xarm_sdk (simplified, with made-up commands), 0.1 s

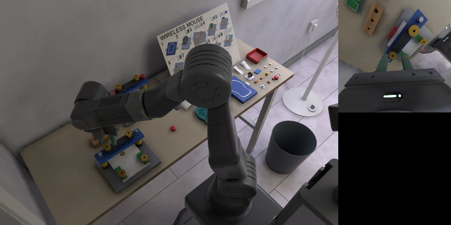R 430 257 154, 0 0 -100, -74 -67 0, 37. Base. Camera -125 396 945, 51 -38 -77, -62 -79 -2
arm.set_servo_cartesian([430.1, 257.3, 154.2, -179.9, 0.0, -47.7])
arm.set_gripper_position(285)
base.move(0.0, 0.0, 0.0)

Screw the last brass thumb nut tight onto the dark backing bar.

arm.set_servo_cartesian([429.7, 242.2, 155.0, -180.0, 0.1, -29.4])
base.move(0.1, -0.1, 0.0)
